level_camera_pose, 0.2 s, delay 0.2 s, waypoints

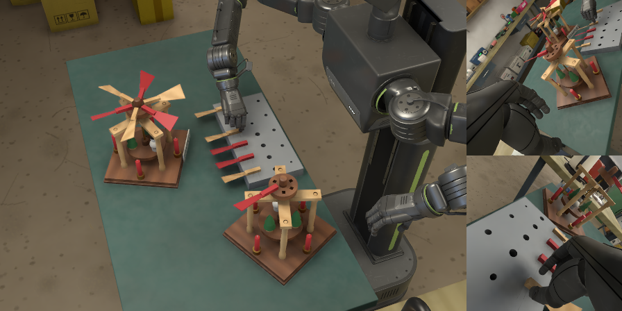R 0 1171 1136, 0 100 0, 32 0 -95, 10, tips 13 24 105, 13 56 106, 5 36 62, -9 34 56, -18 33 50. L 307 970 651, 0 100 0, 96 0 -28, 36, tips 12 -15 104, 18 -63 105, 3 -64 105, -10 -64 102, -23 -66 92. Base. Camera 1233, -1 75 66, 100 1 0
R500793534500600500532500405010t500500500i500500500m500500500r500500500l500500500 L577743413500600500596500472036t500500500i500500500m500500500r500500500l500500500 B500500500

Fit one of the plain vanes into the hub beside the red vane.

R500797534500600500532500405000t500510500i501490500l501500499 L577743412500600500596500472036m500499500r500499500l500499500
